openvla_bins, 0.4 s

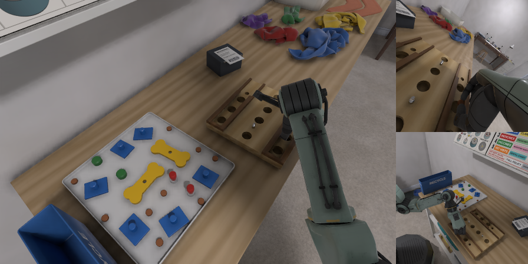R 291 2 662, 3 63 77, 74 -54 41, 4, tips 22 38 128, 24 69 131, 8 53 83, -13 50 74. Base. Camera 573, -3 -63 -78

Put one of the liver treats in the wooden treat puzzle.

128 139 141 129 127 128 2 128 128 128 128 128 128 128 128 128 128 128 128 128 128 128
